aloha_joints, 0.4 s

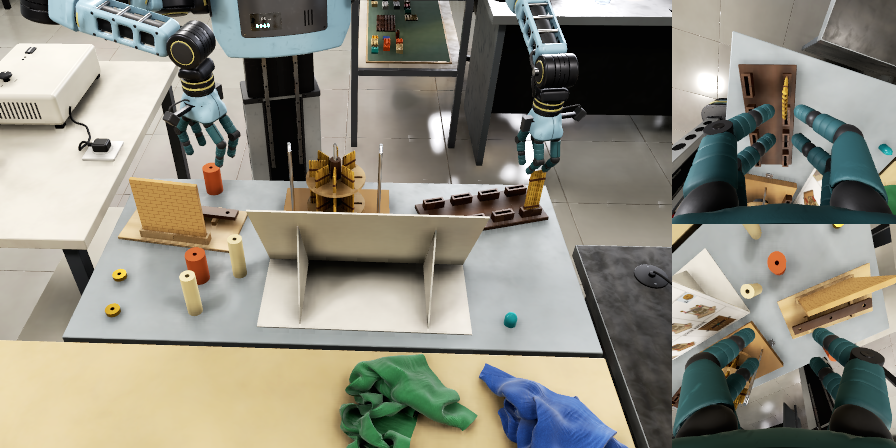R joints 118 56 -116 121 -78 80 15, 403 -197 1062, 0 0 -100, -70 -72 0, 59, tips 19 -38 131, 19 38 131, -19 38 131, -19 -38 131. L joints 103 77 -120 85 -86 73 8, 451 491 956, 0 0 -100, 100 2 0, 19, tips 18 18 131, 19 -18 131, -19 -17 130, -19 17 131. Torso joints 773. Base. Camera 1461 -152 1754, -74 15 -65, 20 98 -1
[1.791, 1.344, -2.093, 1.491, -1.499, 1.269, 0.147, 0.17, 0.018, 0.018, 0.131, 0.019, -0.018, 0.131, -0.019, -0.017, 0.130, -0.019, 0.017, 0.131, 2.053, 0.971, -2.028, 2.118, -1.367, 1.388, 0.270, 0.53, 0.019, -0.038, 0.131, 0.019, 0.038, 0.131, -0.019, 0.038, 0.131, -0.019, -0.038, 0.131, 0.773, 0.000, 0.000, 0.000]

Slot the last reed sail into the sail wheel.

[1.782, 1.338, -2.095, 1.491, -1.497, 1.259, 0.157, 0.16, 0.018, 0.016, 0.131, 0.019, -0.015, 0.131, -0.019, -0.016, 0.130, -0.019, 0.015, 0.131, 2.053, 0.971, -2.028, 2.118, -1.367, 1.388, 0.270, 0.54, 0.019, -0.039, 0.131, 0.019, 0.038, 0.131, -0.019, 0.038, 0.131, -0.019, -0.038, 0.131, 0.773, 0.000, 0.000, 0.000]
